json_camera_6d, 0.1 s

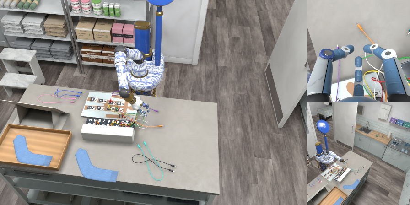R -61 77 2099, 57 57 59, -74 66 8, 24, tips 0 -20 147, 18 10 147, -17 10 147. Base. Camera 1796, 1 -65 -76
{"arm": {"position": [-0.061, 0.077, 2.099], "rotation": [0.343, 0.486, -0.804, -0.743, 0.664, 0.085], "gripper": 0.024, "thumb": [0.000, -0.020, 0.147], "index": [0.018, 0.010, 0.147], "middle": [-0.017, 0.010, 0.147]}, "base": [0.000, 0.000, 0.000]}

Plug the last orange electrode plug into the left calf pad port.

{"arm": {"position": [-0.021, 0.100, 2.128], "rotation": [0.211, 0.681, -0.701, -0.721, 0.593, 0.359], "gripper": 0.024, "thumb": [0.000, -0.021, 0.147], "index": [0.018, 0.011, 0.147], "middle": [-0.017, 0.010, 0.147]}, "base": [0.000, 0.000, 0.000]}
